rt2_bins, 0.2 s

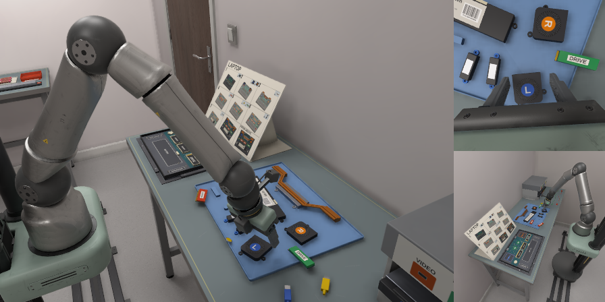R 490 -240 48, 34 12 -93, 34 -94 0, 70. Base. Camera 166 -793 648, 35 80 -49, 90 -42 -5

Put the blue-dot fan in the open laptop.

0 117 129 121 128 128 129 93 128 128 128
